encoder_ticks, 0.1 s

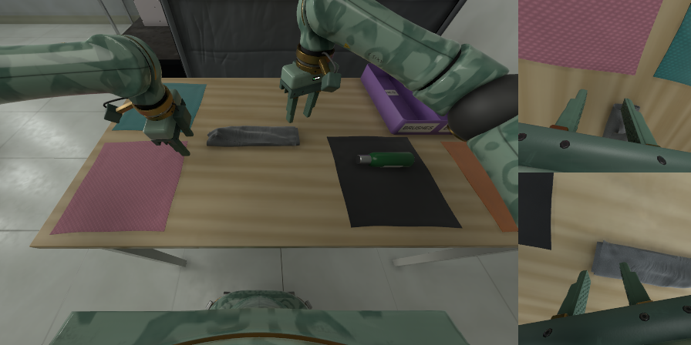R joints 102 22 -72 84 131 -130 82, 592 -103 101, 0 2 -100, -43 90 2, 43. L joints 118 47 -102 114 114 -91 4, 534 190 59, 16 -6 -98, 99 0 16, 50. Torso joints 165. Base. Head 0 57. Camera 220 1 402, 54 0 -84, 0 -100 0
3206,2303,1224,3003,3535,564,2981,43,3387,2584,887,3349,3345,1010,2097,50,165,0,0,2048,2047,2699

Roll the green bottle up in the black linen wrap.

3205,2305,1225,3004,3535,565,2980,43,3388,2581,887,3349,3346,1009,2100,50,165,-2,-15,2048,2045,2699
